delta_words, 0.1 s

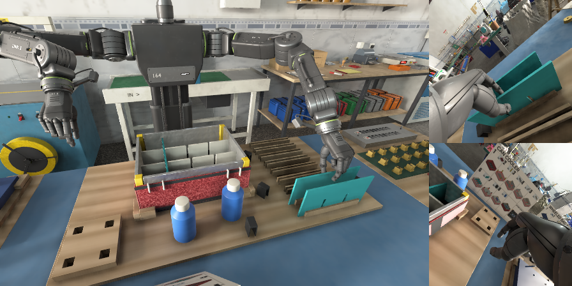R -354 276 461, 0 100 0, 27 1 -96, 14, tips 13 21 105, 13 57 105, 5 36 62, -8 34 56, -18 33 50. L 327 377 455, 2 100 -7, -36 7 93, 12, tips 13 -22 105, 12 -57 106, 6 -36 62, -8 -33 55, -18 -33 50. Base. Camera 482, 1 52 85, 100 -1 0

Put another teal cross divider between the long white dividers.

R right 0 open 1t500500500i500500500m500500500l500500500 L right 0 tipaway 0 close 3t500497500i501505500m500500500r500500500l500500499 B500500500
